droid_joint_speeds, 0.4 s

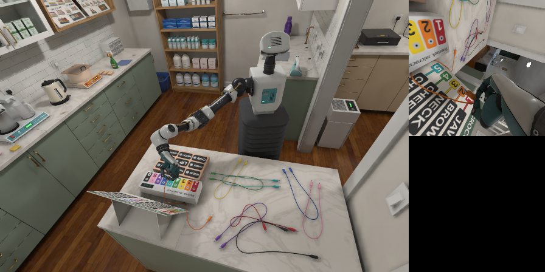R joints 52 53 60 80 -73 -124, 615 -597 1119, 84 -30 -46, 26 95 -15, 0, tips 17 39 106, 19 54 108, 6 45 62, -10 43 56, -22 42 51. Torso joints 366. Base. Camera 1152 -339 1898, -73 -7 -68, -1 100 -9

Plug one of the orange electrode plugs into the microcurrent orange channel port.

[-0.25, -0.06, -0.17, 0.34, -0.22, -0.23, 1.00, 0.000, 0.000, 0.000, 0.000, 0.000, 0.000, 0.000, 0.000, 0.000, 0.000, 0.000, 0.000, 0.000, 0.000, 0.000, 0.000, 0.000, 0.000, 0.000]
